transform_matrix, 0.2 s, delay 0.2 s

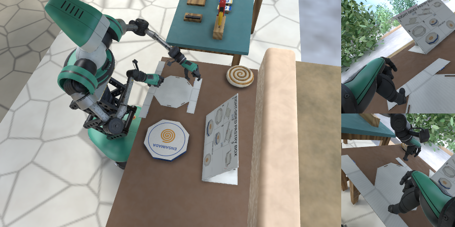R 358 101 71, 6 18 -98, 92 36 12, 43, tips 15 4 125, 15 80 111, 6 44 74, -10 40 66, -21 39 60. L 597 171 83, 31 -29 -90, -90 22 -38, 35, tips 16 -12 114, 15 -81 115, 6 -44 74, -10 -40 66, -21 -39 59. Base. Camera 764 -890 1405, -16 50 -85, 97 24 -5
right matrix: -0.376 0.925 0.061 0.358 0.916 0.360 0.175 0.101 0.140 0.122 -0.983 0.071; gripper: 0.043; thumb: 0.015 0.004 0.125; index: 0.015 0.080 0.111; middle: 0.006 0.044 0.074; ring: -0.010 0.040 0.066; little: -0.021 0.039 0.060
left matrix: -0.309 -0.897 0.315 0.597 -0.932 0.220 -0.288 0.171 0.190 -0.382 -0.904 0.083; gripper: 0.035; thumb: 0.016 -0.012 0.114; index: 0.015 -0.081 0.115; middle: 0.006 -0.044 0.074; ring: -0.010 -0.040 0.066; little: -0.021 -0.039 0.059
base: 0.000 0.000 0.000

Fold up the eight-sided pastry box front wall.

right matrix: -0.345 0.936 0.065 0.313 0.939 0.343 0.036 0.125 0.011 0.073 -0.997 0.059; gripper: 0.029; thumb: 0.016 0.019 0.112; index: 0.016 0.076 0.108; middle: 0.006 0.044 0.075
left matrix: -0.335 -0.903 0.268 0.641 -0.942 0.315 -0.116 0.131 0.020 -0.291 -0.956 0.053; gripper: 0.021; thumb: 0.016 -0.027 0.107; index: 0.017 -0.067 0.108; middle: 0.006 -0.044 0.073; ring: -0.010 -0.040 0.065
